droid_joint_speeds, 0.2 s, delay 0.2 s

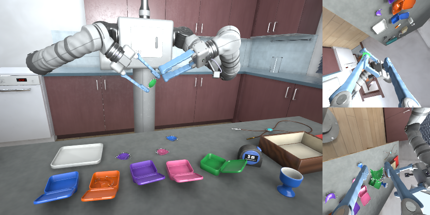R joints 54 47 -50 115 -101 80 -148, 459 -52 239, -3 77 -63, -1 63 77, 54. L joints 54 28 -42 95 133 -92 -58, 521 -11 282, -15 -87 -47, 74 -41 53, 50. Camera 1125 -194 366, -91 26 -33, 26 96 3

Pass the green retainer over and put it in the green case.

[-0.09, 0.02, 0.17, 0.13, 0.13, -0.22, -0.34, 0.60, 0.08, 0.00, -0.04, 0.02, 0.11, -0.18, -0.09, 0.60]
